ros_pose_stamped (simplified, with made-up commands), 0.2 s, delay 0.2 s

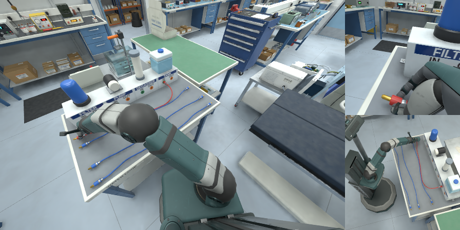R 383 653 34, -26 50 -83, 92 38 -6, 3, tips 15 35 124, 16 61 125, 7 45 64. Base. Camera 15 165 632, 61 -7 -79, -11 -99 0
pose: {position: {x: 0.3833, y: 0.6526, z: 0.0336}, orientation: {x: -0.538, y: -0.791, z: -0.139, w: 0.257}}
gripper: {position: 0.0027}
thumb: {thumb_x: 0.0147, thumb_y: 0.0351, thumb_z: 0.1237}
index: {index_x: 0.0161, index_y: 0.0606, index_z: 0.1253}
middle: {middle_x: 0.0068, middle_y: 0.0448, middle_z: 0.0635}
base: {forward: 0.0000, left: 0.0000, turn_left: 0.000}

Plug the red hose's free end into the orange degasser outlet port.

pose: {position: {x: 0.4152, y: 0.5859, z: 0.0579}, orientation: {x: -0.675, y: -0.646, z: -0.121, w: 0.334}}
gripper: {position: 0.0000}
thumb: {thumb_x: 0.0196, thumb_y: 0.0689, thumb_z: 0.1068}
index: {index_x: 0.0223, index_y: 0.0268, index_z: 0.1066}
middle: {middle_x: 0.0068, middle_y: 0.0448, middle_z: 0.0634}
